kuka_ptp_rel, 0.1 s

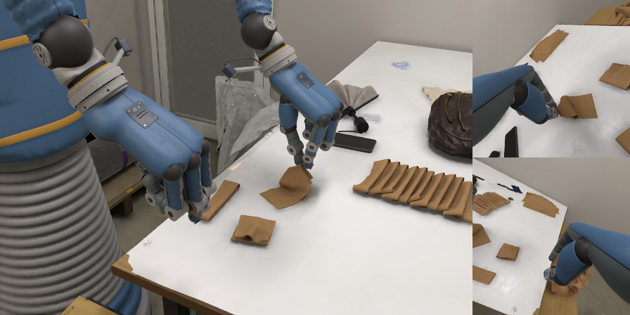R joints 133 11 5 106 -1 10 -4, 740 -258 957, 0 14 -99, 100 -1 0, 14, tips 26 47 198, 28 104 200, 11 70 120, -18 65 107. L joints 114 11 29 88 -118 -29 94, 812 150 876, 2 10 -100, -99 12 -1, 0, tips 27 -56 199, 32 -80 199, 11 -72 101, -18 -69 90. Torso joints 315. Camera 1153 -800 1411, -43 77 -47, 87 49 0

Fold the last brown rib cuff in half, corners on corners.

R: GRIP(13.7)
L: PTP_REL {A1 -0.98, A2 1.65, A3 0.15, A4 -0.29, A5 -1.75, A6 1.09, A7 0.20}
